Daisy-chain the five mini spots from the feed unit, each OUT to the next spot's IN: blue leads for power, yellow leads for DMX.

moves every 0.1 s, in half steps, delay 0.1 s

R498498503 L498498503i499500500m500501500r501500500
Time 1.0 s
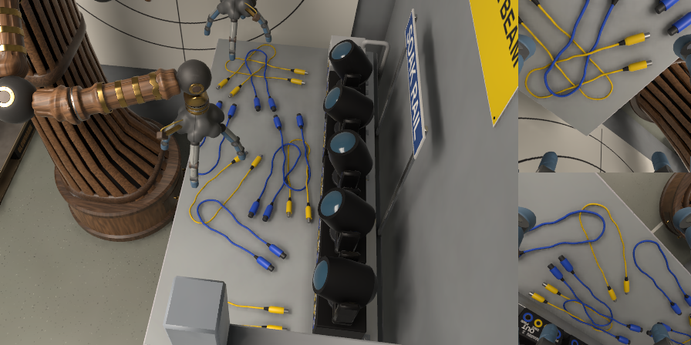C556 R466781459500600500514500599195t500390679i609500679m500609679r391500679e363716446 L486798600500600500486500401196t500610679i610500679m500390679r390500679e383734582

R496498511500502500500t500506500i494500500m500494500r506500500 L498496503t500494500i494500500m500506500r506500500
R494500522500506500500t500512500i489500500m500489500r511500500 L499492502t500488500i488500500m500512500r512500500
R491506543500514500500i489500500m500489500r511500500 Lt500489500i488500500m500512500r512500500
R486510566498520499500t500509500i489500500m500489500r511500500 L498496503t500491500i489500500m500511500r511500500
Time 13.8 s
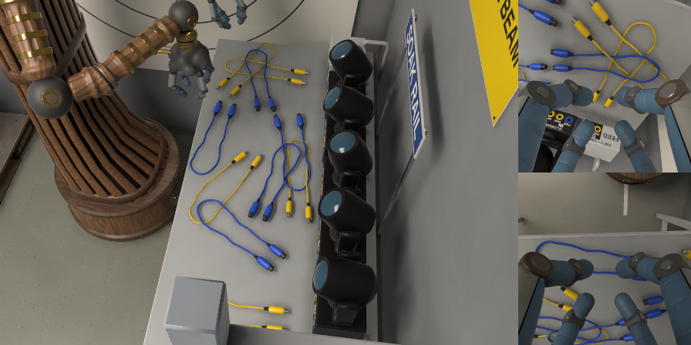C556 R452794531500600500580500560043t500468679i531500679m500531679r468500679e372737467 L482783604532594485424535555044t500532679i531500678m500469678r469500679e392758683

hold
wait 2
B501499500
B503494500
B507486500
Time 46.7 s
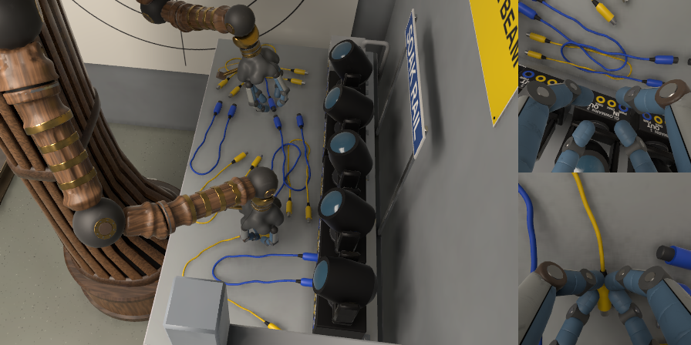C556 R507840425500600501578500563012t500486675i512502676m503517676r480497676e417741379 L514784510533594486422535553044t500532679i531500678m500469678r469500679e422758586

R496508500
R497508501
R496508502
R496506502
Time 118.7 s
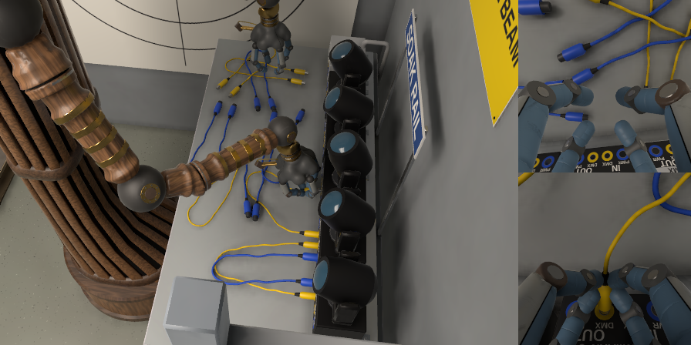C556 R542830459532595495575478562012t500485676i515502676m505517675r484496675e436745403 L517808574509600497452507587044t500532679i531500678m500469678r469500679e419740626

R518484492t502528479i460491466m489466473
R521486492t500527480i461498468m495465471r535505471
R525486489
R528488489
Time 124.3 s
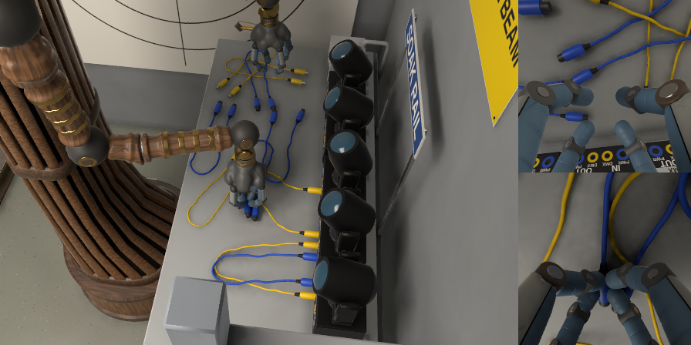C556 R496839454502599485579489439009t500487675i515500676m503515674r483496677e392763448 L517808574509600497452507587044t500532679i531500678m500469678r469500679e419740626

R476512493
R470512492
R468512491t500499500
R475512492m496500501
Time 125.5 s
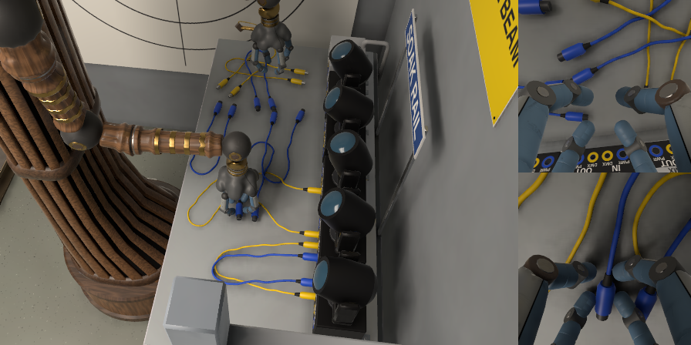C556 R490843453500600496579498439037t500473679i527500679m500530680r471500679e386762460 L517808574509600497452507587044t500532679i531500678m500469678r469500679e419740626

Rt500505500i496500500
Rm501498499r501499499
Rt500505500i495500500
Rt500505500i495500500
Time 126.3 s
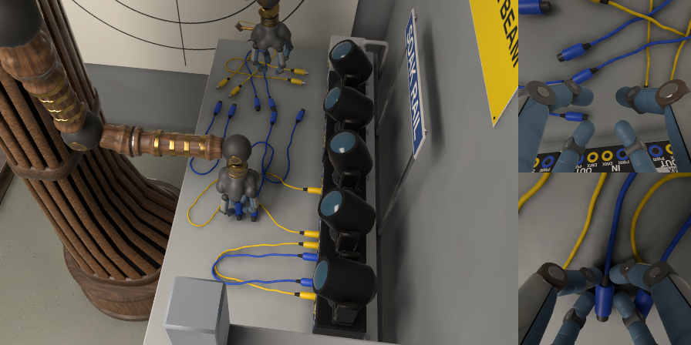C556 R490843453500600499579500439026t500483679i522500679m500529679r470500679e386762460 L517808574509600497452507587044t500532679i531500678m500469678r469500679e419740626

Rt500501499i496499499m500497499r502500499
Rt500504497i490499496m500491496r508500497
Rt500509494i484499493m500485493r515500494
Rt500510494i484500492m500484493r515500493
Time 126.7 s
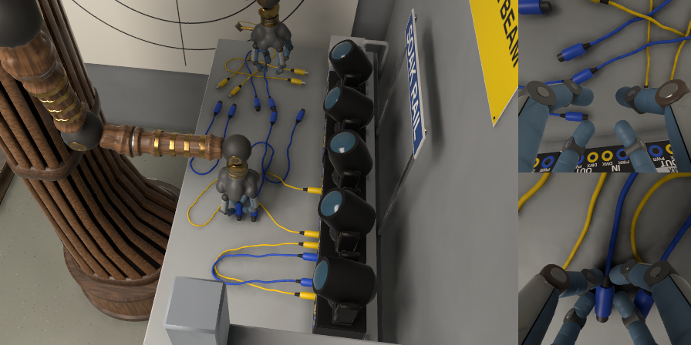C556 R490843453500600499579500439022t500485678i520500678m500527678r472500678e386762460 L517808574509600497452507587044t500532679i531500678m500469678r469500679e419740626

Rm500486494
hold
R498490499r511502495
R498478499
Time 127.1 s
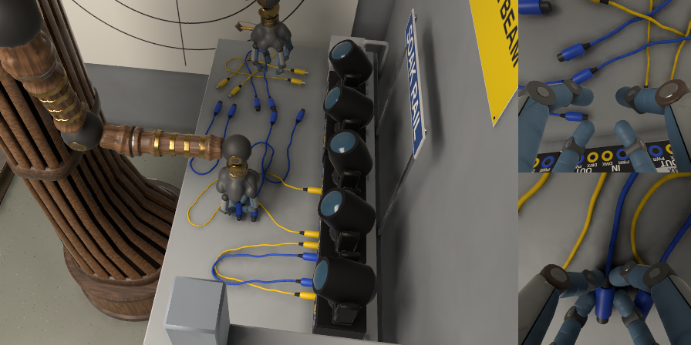C556 R490842453500600499579500439020t500486678i519502678m501526678r476498676e386762460 L517808574509600497452507587044t500532679i531500678m500469678r469500679e419740626

R504462498501494498500e505500496
R513446498501484498500e512504479
R532438498499466497500e529508440
R547438495499450495500
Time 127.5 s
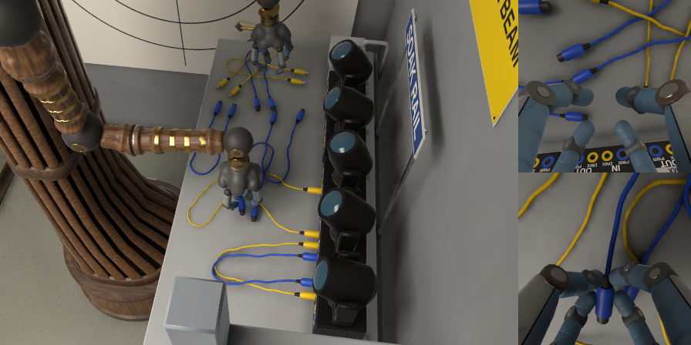C556 R493833453501600499584499446020t500486678i519502678m502526678r476498677e387762459 L517808574509600497452507587044t500532679i531500678m500469678r469500679e419740626

R558444493500438493500
R565452492503430490500
R568464492508430486500
R565478492512432484500e552484405
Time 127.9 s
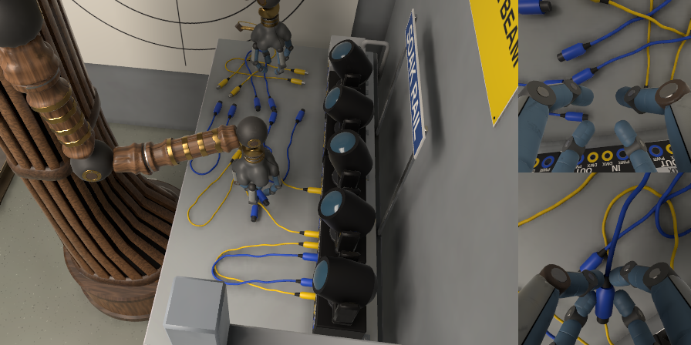C556 R507821452508600501599493491020t500486678i519502678m502526678r476498676e397763436 L517808574509600497452507587044t500532679i531500678m500469678r469500679e419740626

R564494494516434484500
R563510491521436484500
R562526490523440486500
R557536490523448488500
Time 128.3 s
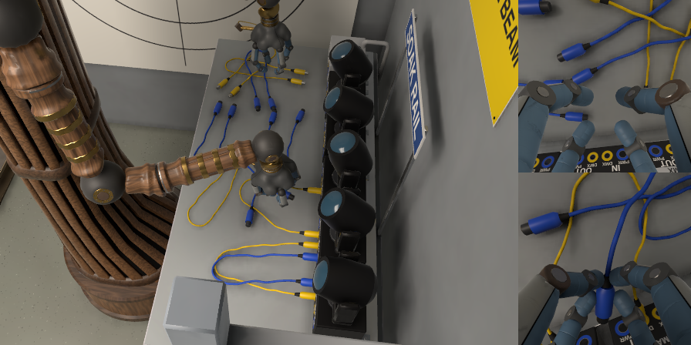C556 R521822452513597518590480538019t500487678i519502678m502526678r476498676e409759417 L517808574509600497452507587044t500532679i531500678m500469678r469500679e419740626

R548534489520464491500
R538528490511480493500
R525518494505492496500
R513510498
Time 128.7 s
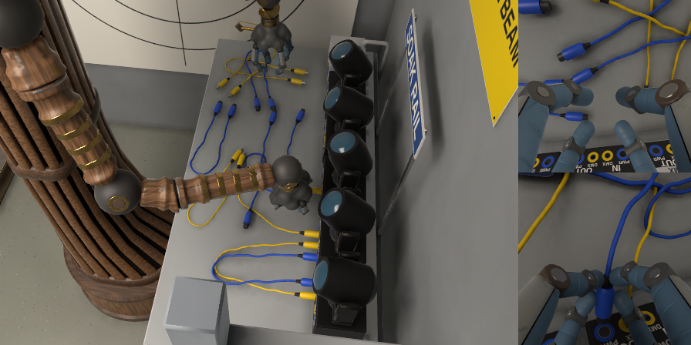C556 R532829451512594532578471556019t500486678i519502678m502526678r476498676e420753407 L517808574509600497452507587044t500532679i531500678m500469678r469500679e419740626

hold
R499500497501500498500
hold
hold
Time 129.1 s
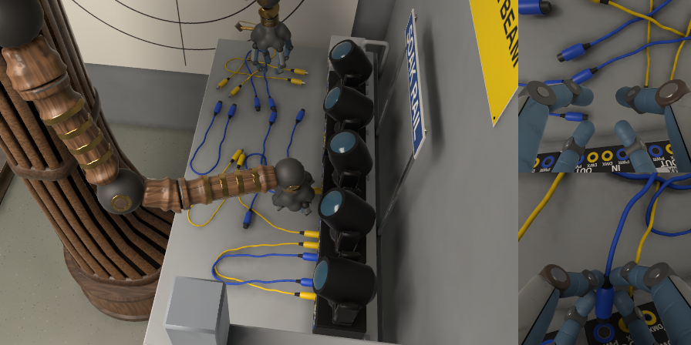C556 R533830451512594532578471556019t500486678i519502678m502526678r476498676e422752406 L517808574509600497452507587044t500532679i531500678m500469678r469500679e419740626

hold
hold
R498498499
R500498500
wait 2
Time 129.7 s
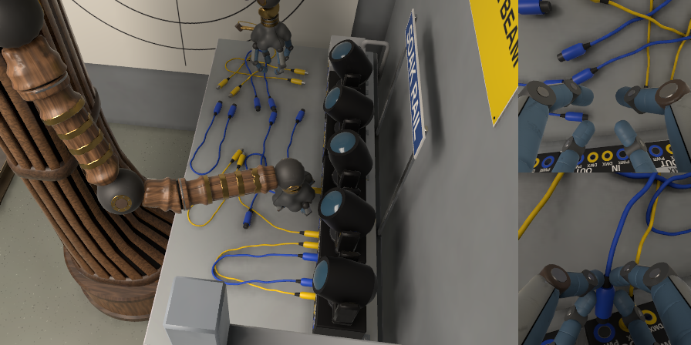C556 R533830451512594532578470556019t500486678i519502678m502526678r476498676e423752406 L517808574509600497452507587044t500532679i531500678m500469678r469500679e419740626

hold
R506500494500494496500
R515500490500488493500
R518500492499488495500
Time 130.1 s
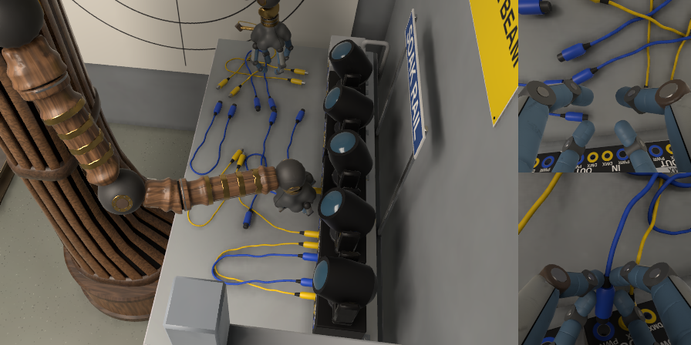C556 R535830450513594533575469558019t500486678i519502678m502526678r476498676e423752406 L517808574509600497452507587044t500532679i531500678m500469678r469500679e419740626

R516500496498492496500
R514498497499496497500
R509498496
R508498498
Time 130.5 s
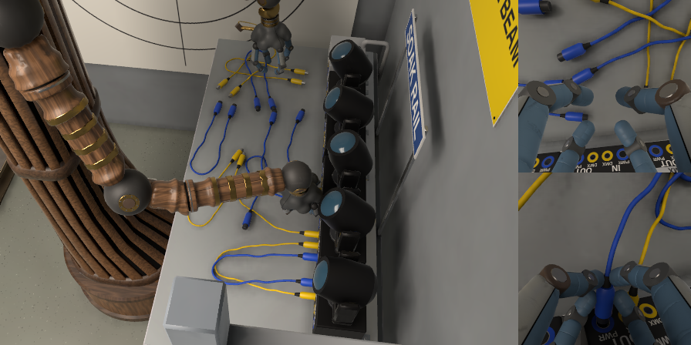C556 R539830449514594533571468562019t500486678i519502678m502526678r476498676e427749404 L517808574509600497452507587044t500532679i531500678m500469678r469500679e419740626

R508498498
R507498497
R508498495
hold
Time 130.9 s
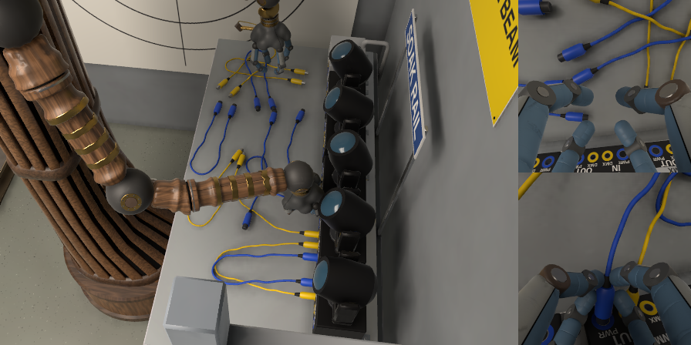C556 R540830449514593533572468562019t500487677i519502678m502525678r479496676e429749404 L517808574509600497452507587044t500532679i531500678m500469678r469500679e419740626

R505498496
hold
hold
R502500497499500490500t500516490i475498485m498476487r517505490e488506497
R500500496499504478500t500527481i461498471m498462474r531505478
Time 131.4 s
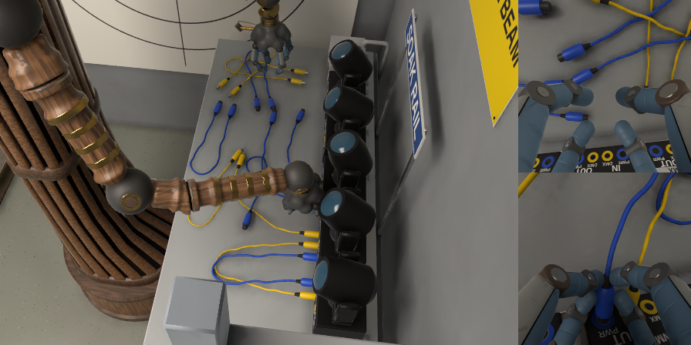C556 R540830449515593532572467561019t500486678i519502678m502525678r480495675e429749404 L517808574509600497452507587044t500532679i531500678m500469678r469500679e419740626

R499498497501506475500t500530477i457498465m497457468r536505472
R499496497501508475500
R500494496499510474500t500530478r531507475
R504490493498508476500i461494468
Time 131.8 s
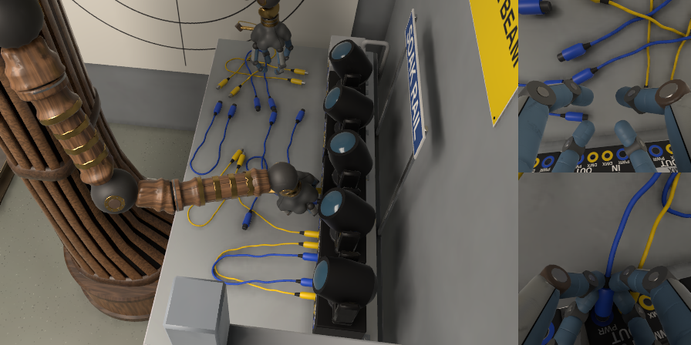C556 R540831450531590531568456559013t500488677i514506675m505521676r485493673e416755409 L517808574509600497452507587044t500532679i531500678m500469678r469500679e419740626

R510486492499506486500m495462470r530508476
R516484489500504493500
R517486487
R522486487
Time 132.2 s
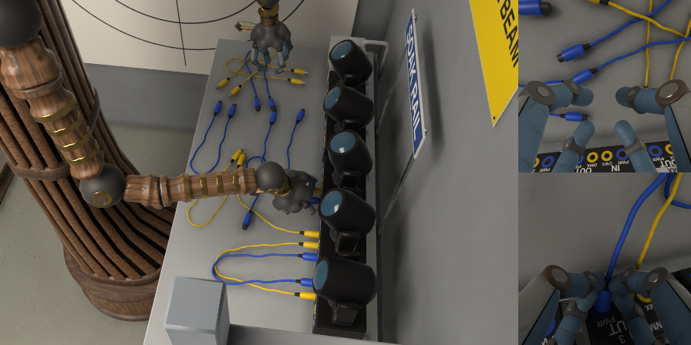C556 R541830450540586530565450557011t500488677i513507675m505519675r486491672e410758414 L517808574509600497452507587044t500532679i531500678m500469678r469500679e419740626

R525484485
R528486484
R530488485
R529492487
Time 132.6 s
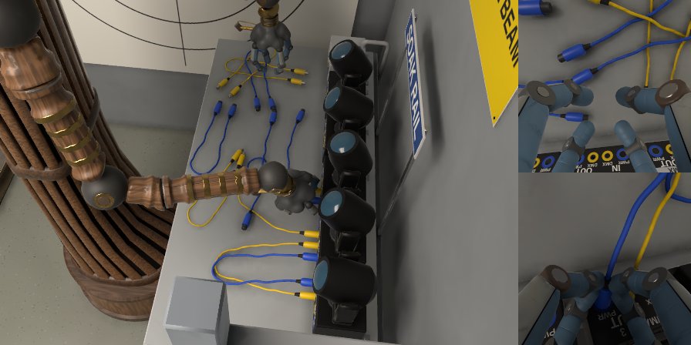C556 R542828449540587530566450557011t500488677i513506675m506519675r487490672e412757412 L517808574509600497452507587044t500532679i531500678m500469678r469500679e419740626

hold
hold
hold
R514494492t500528480i466496473m496467476r526505480
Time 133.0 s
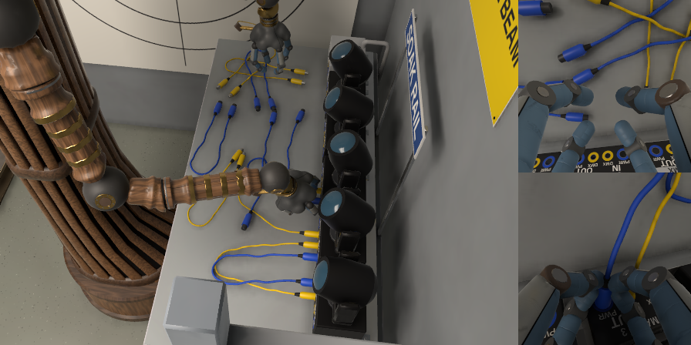C556 R543828449539587530566451557011t500487677i513505675m506518675r487490672e413756411 L516808574509600497452507587044t500532679i531500678m500469678r469500679e420740626

R505496496t500513490i482496488m496481489r513505492
R499498497t500495499i504496501m496500501r495504504
R497498498t500488501i512496504m496507504r488504507
R496500500t500488502i514495505m495508505
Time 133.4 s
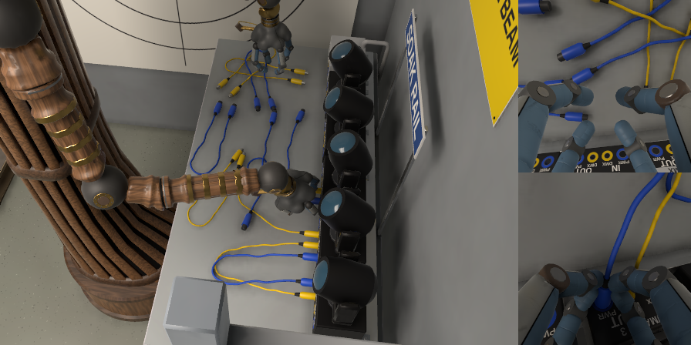C556 R542828449541586530565449557013t500485677i514505675m506518675r486489672e411758413 L517808574508600497452507587044t500532679i531500678m500469678r469500679e420740626

R496500500t500490502i513495504m495508504r491504504
R490492497t500492501i511498502m495512502r491508502e498500496
R485482494t500493500i508500500m498509500r491507501
R476468497493504503500i505501499m500506499
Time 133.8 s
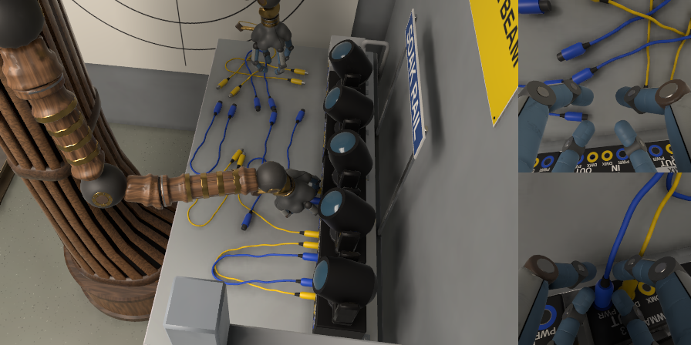C556 R542828449542586529565449556036t500472679i528499679m500527680r474496679e409759414 L517808574509600497452507587044t500532679i531500678m500469678r469500679e419740626

R467454504489506507500t500499500i500500499m501500499r498501500
R461448511483514513500i499500500
R453452516478526517500
R452468511480544518500
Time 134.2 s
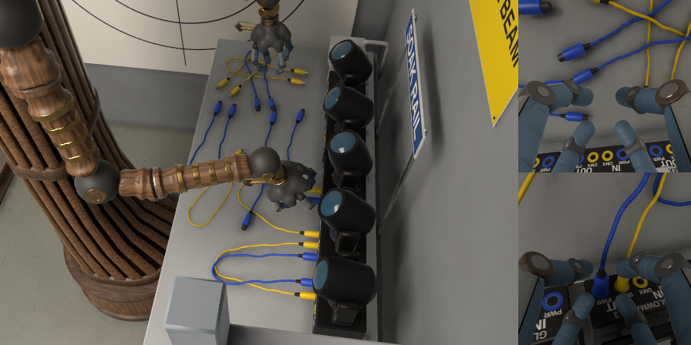C556 R535819449539590520571457556044t500468679i532500679m500532679r468500679e405760419 L517808574509600497452507587044t500532679i531500678m500469678r469500679e419740626

R452484502487558518500
R451496496493568519500
R450502491496572519500
R451504489499574518500e527494490
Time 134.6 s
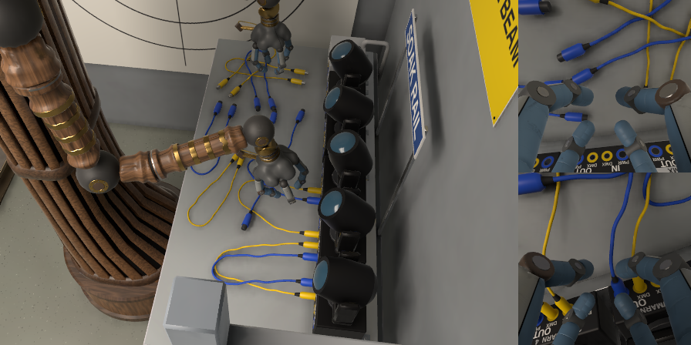C556 R525815449529596497593473525043t500469679i531500679m500531679r469500679e404762427 L517808574509600497452507587044t500532679i531500678m500469678r469500679e419740626

R453504488500576519500e531492483
R453504486503576518500e526494492
R452502487505574515500e513498501
R451502489504574509500e498502511
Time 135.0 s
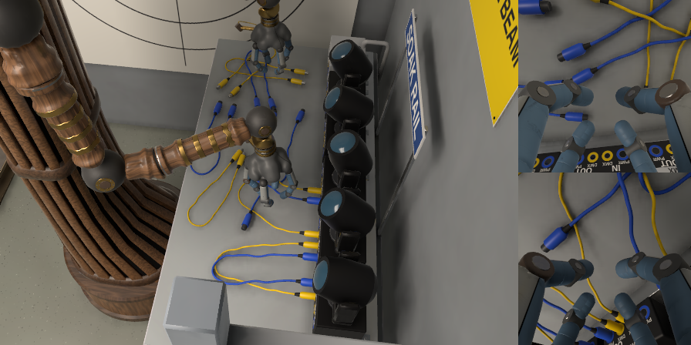C556 R516816447514598486596484477043t500469679i531500679m500531679r469500679e407761427 L517808574509600497452507587044t500532679i531500678m500469678r469500679e419740626

R451502489502574504500e487504518
R453504488501572503500
R457506486499566502500
R467506492500550500500
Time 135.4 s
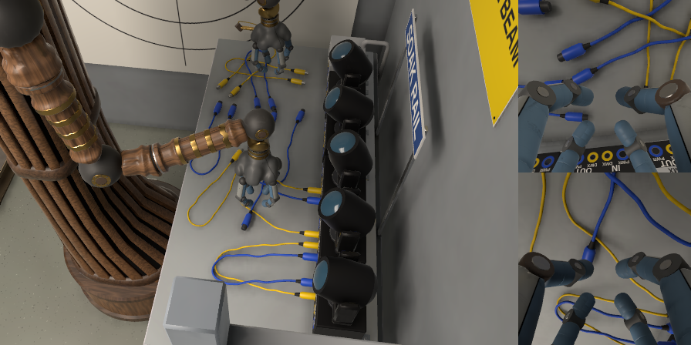C556 R504817444499599486563490423043t500469679i531500679m500531679r469500679e403762432 L517808574509600497452507587044t500532679i531500678m500469678r469500679e419740626

R478504494500532500500
R489502496499516502500
R495500497
hold
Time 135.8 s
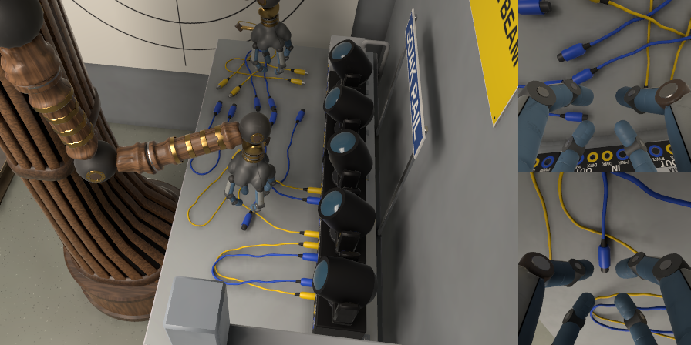C556 R499818443495599487540490409043t500469679i531500679m500531679r469500679e400763435 L517808574509600497452507587044t500532679i531500678m500469678r469500679e419740626

hold
Rt500503500i497500500m500498500r503500500
Rt500509500i491500500m500492500r509500500
Rt500504500i497500500m500497500r503500500
Rt500504498i493500497m500493497r507500497
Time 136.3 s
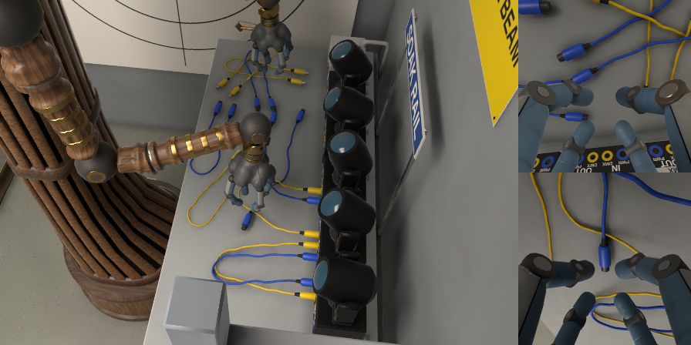C556 R499818443495599486540490409038t500472679i529500679m500530679r471500679e400763435 L517808574509600497452507587044t500532679i531500678m500469678r469500679e419740626

Rt500502500i497500500m500498500r503500500
Rt500504500i496500500m500496500r505500500
Rr503500501
Rt500503500i497500500m500496500r503500500
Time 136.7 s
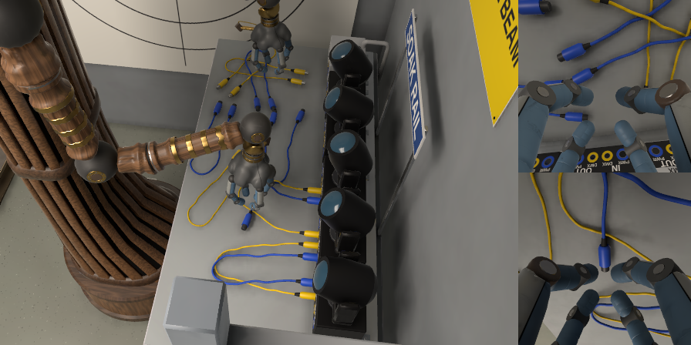C556 R499818443495599486540490409028t500477679i524500679m500525678r477500679e400763435 L517808574509600497452507587044t500532679i531500678m500469678r469500679e419740626

Rt500501499i498500499m500498499r503500499
Rt500505498i492500497m500493497r508500496
R497502498t500500501i499500500m500501500r501500500
R497516498501498498500t500503499i495500498m500496498r505500498
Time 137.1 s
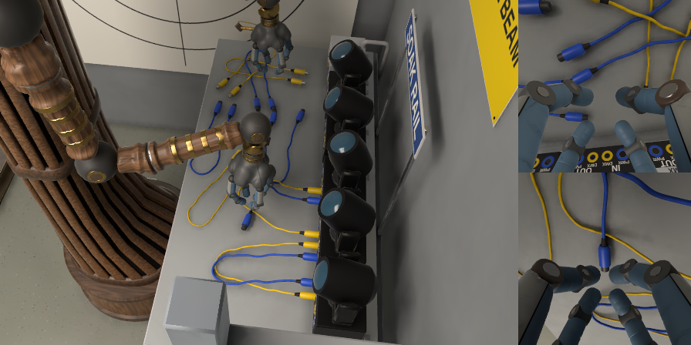C556 R499818443495599486540490409021t500480678i520500678m500520677r481500678e400763435 L517808574509600497452507587044t500532679i531500678m500469678r469500679e419740626

R497534498t500505497i492500496m500492496r508500496
R496552500500496500500t500499500i502500501m500503501r498500501
R497566498500496500500m500503503r494500503
R495564497t500496503r492500504
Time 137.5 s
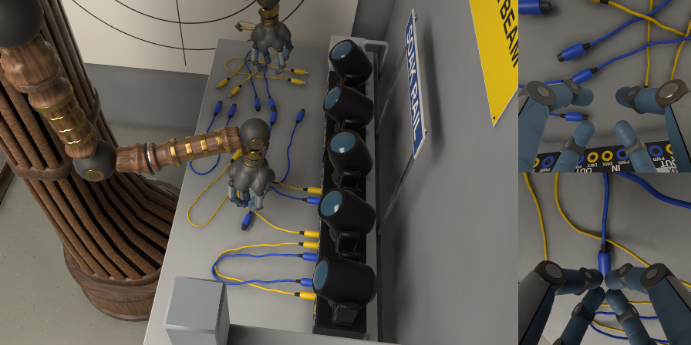C556 R498825443495599487542490410012t500484676i514500675m500515675r488500675e399763437 L517808574509600497452507587044t500532679i531500678m500469678r469500679e419740626

R494554494501498498500i503500502
R496542495
R496530495
R498518496
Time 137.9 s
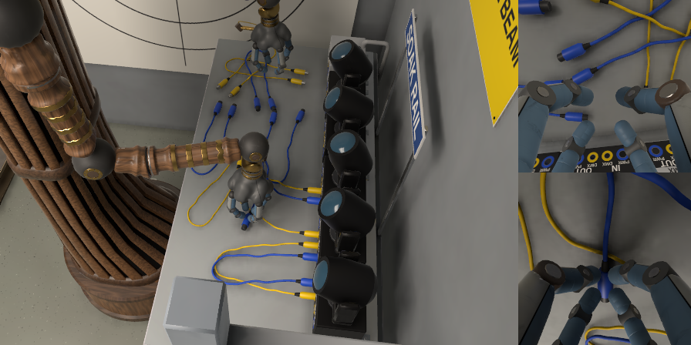C556 R498838443495599487543490410021t500480679i520500679m500520679r480500679e398763438 L517808574509600497452507587044t500532679i531500678m500469678r469500679e419740626

R495512497m499499500
R493506496r502502499
R490502494500500500500m497498499
R483502490m497497499r502503499
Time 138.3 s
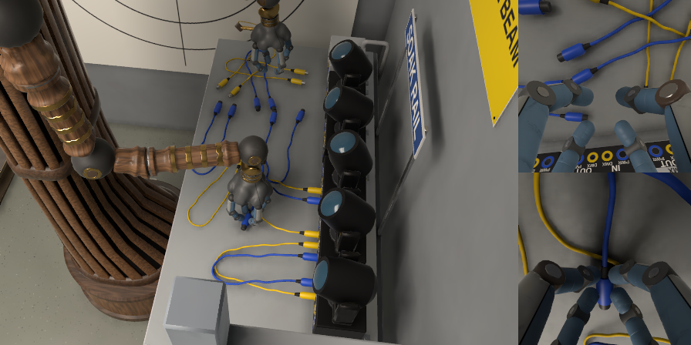C556 R498841442496599487543490410022t500480679i520500679m502522679r478498679e397763438 L517808574509600497452507587044t500532679i531500678m500469678r469500679e419740626

R478502487r503503499
R479502488m496496499
R485502491t500497500i503500500m496499499r500504499
R491502495503500499500t500496500i504500500m496500499r499504499
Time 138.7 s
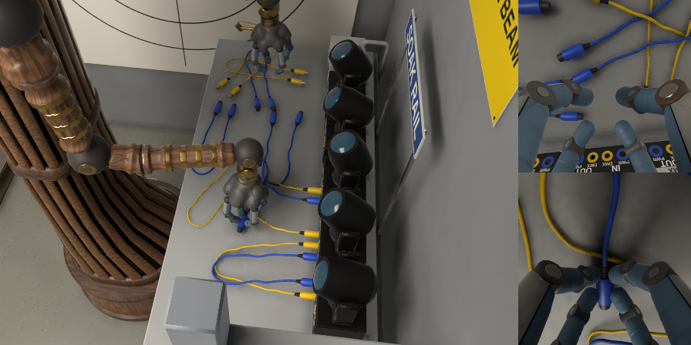C556 R495841440496599487543490410023t500480679i520500679m502522680r478498679e393764442 L517808574509600497452507587044t500532679i531500678m500469678r469500679e419740626

R497504501508500498500t500497499m495500498r500504498
R499506502508500498500t500495500i506500500m496504498r495504499
R497508501508500498500i504500500m496504498
R497508501509500496500m497504499r496503499
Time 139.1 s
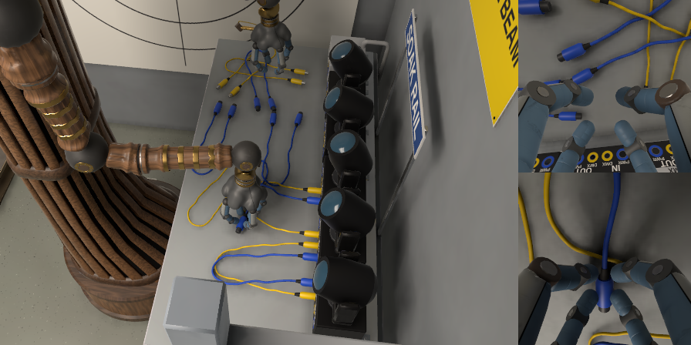C556 R494841440497599490543493410029t500476679i524500679m500524678r476500678e392764443 L517808574509600497452507587044t500532679i531500678m500469678r469500679e419740626

R496508500509500496500m498503500r497502500
R497504498509500496500m498502501r498502501
R497502498509500496500t500503500i497500500m500504501r496500501
Rt500506500i495500500m501503502r497499501
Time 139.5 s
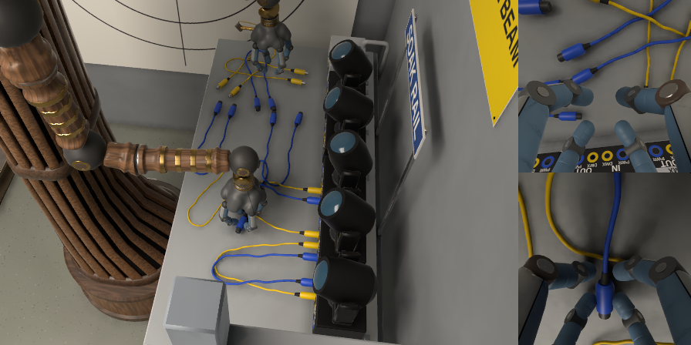C556 R494842441499600497543497410036t500473679i527500679m499528677r472501678e390764445 L517808574509600497452507587044t500532679i531500678m500469678r469500679e419740626

R497500498503500499500i495500500
Rt500506500i495500500m501501501
Rt500506500i495500500
Rt500506500i494500500
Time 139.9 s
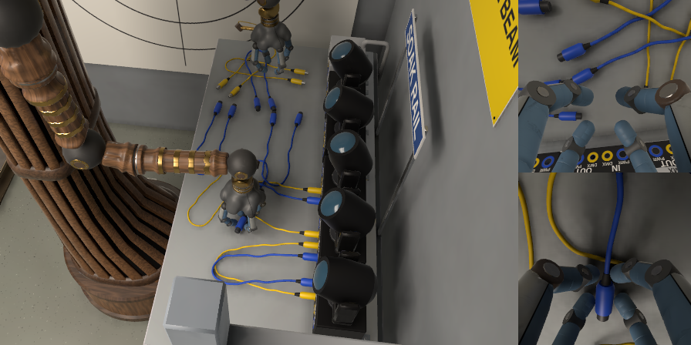C556 R494843441500600499543499410033t500479679i522500679m500532679r469500679e390764446 L517808574509600497452507587044t500532679i531500678m500469678r469500679e419740626

Rt500506500i494500500
Rt500502499i497500499m500498499r501500500
Rt500506497i492499496m500491497r508500498
Rt500509494i486499492m500485494r514500495
